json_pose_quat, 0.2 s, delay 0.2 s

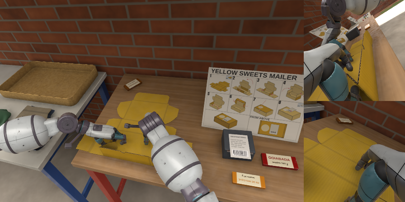R 790 -69 23, -2 20 -98, 99 11 0, 59, tips 20 3 153, 21 110 155, 9 54 91. L 683 55 31, 10 -29 -95, -29 91 -30, 26, tips 23 -26 133, 25 -91 135, 9 -54 93. Base. Camera 239 -356 835, 66 28 -69, 28 -95 -12
{"right": {"position": [0.790, -0.069, 0.023], "rotation": [0.077, -0.665, -0.740, -0.069], "gripper": 0.059, "thumb": [0.020, 0.003, 0.153], "index": [0.021, 0.110, 0.155], "middle": [0.009, 0.054, 0.091]}, "left": {"position": [0.683, 0.055, 0.031], "rotation": [0.029, -0.151, 0.977, -0.150], "gripper": 0.026, "thumb": [0.023, -0.026, 0.133], "index": [0.025, -0.091, 0.135], "middle": [0.009, -0.054, 0.093]}, "base": [0.000, 0.000, 0.000]}

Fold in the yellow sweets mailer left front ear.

{"right": {"position": [0.788, -0.068, 0.003], "rotation": [0.076, -0.665, -0.739, -0.072], "thumb": [0.021, 0.004, 0.154], "index": [0.021, 0.112, 0.155], "middle": [0.009, 0.054, 0.090]}, "left": {"position": [0.651, 0.036, 0.019], "rotation": [0.020, -0.113, 0.981, -0.154], "gripper": 0.025, "thumb": [0.025, -0.028, 0.132], "index": [0.024, -0.091, 0.135], "middle": [0.009, -0.055, 0.093]}, "base": [0.000, 0.000, 0.001]}
